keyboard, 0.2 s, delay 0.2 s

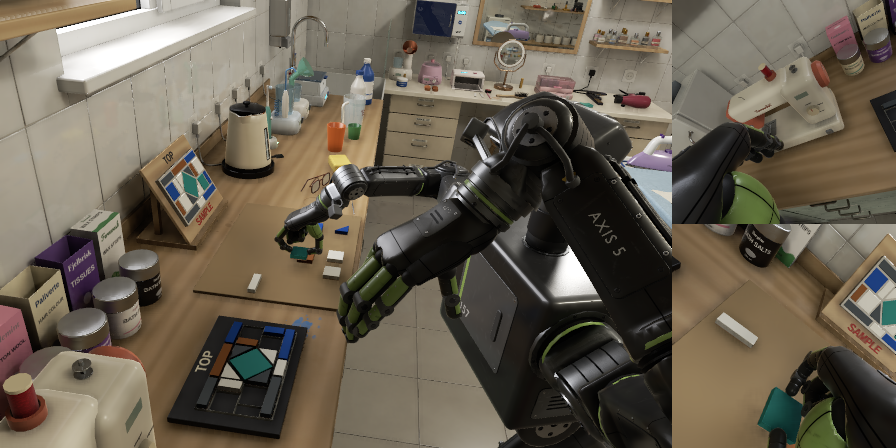R -40 671 1055, 0 100 0, -99 0 12, 22, tips 17 21 107, 17 71 108, 6 45 63, -10 42 56, -22 42 51. L 95 340 432, 0 100 0, 98 0 20, 96, tips 15 12 123, 21 -106 124, 4 -106 125, -13 -107 122, -28 -104 102. Base. Camera 725, 4 48 87, 100 -7 0

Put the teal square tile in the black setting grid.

R> a8 r2 s57 x15
